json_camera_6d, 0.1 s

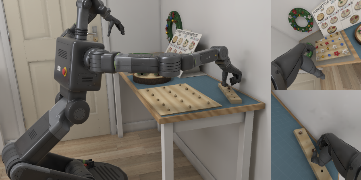R 496 -17 1515, 5 95 30, 87 -19 45, 11, tips 17 28 106, 18 66 108, 6 43 74, -10 41 66, -21 39 59. L -137 -397 2045, 5 95 30, -85 20 -48, 96, tips 15 12 123, 21 -106 124, 4 -106 125, -13 -107 122, -28 -104 102. Base. Camera 501, -5 -95 -30
{"right": {"position": [0.496, -0.017, 1.515], "rotation": [-0.490, -0.235, 0.840, 0.870, -0.191, 0.454], "gripper": 0.011, "thumb": [0.017, 0.028, 0.106], "index": [0.018, 0.066, 0.108], "middle": [0.006, 0.043, 0.074], "ring": [-0.010, 0.041, 0.066], "little": [-0.021, 0.039, 0.059]}, "left": {"position": [-0.137, -0.397, 2.045], "rotation": [0.520, 0.233, -0.822, -0.853, 0.198, -0.483], "gripper": 0.096, "thumb": [0.015, 0.012, 0.123], "index": [0.021, -0.106, 0.124], "middle": [0.004, -0.106, 0.125], "ring": [-0.013, -0.107, 0.122], "little": [-0.028, -0.104, 0.102]}, "base": [0.000, 0.000, 0.000]}

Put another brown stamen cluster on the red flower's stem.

{"right": {"position": [0.496, -0.008, 1.519], "rotation": [-0.490, -0.235, 0.840, 0.870, -0.192, 0.454], "gripper": 0.011, "thumb": [0.017, 0.028, 0.106], "index": [0.018, 0.066, 0.108], "middle": [0.006, 0.043, 0.073], "ring": [-0.010, 0.041, 0.065], "little": [-0.021, 0.039, 0.059]}, "left": {"position": [-0.137, -0.397, 2.045], "rotation": [0.520, 0.233, -0.822, -0.853, 0.199, -0.483], "gripper": 0.096, "thumb": [0.015, 0.012, 0.123], "index": [0.021, -0.106, 0.124], "middle": [0.004, -0.106, 0.125], "ring": [-0.013, -0.107, 0.122], "little": [-0.028, -0.104, 0.102]}, "base": [0.000, 0.000, 0.000]}
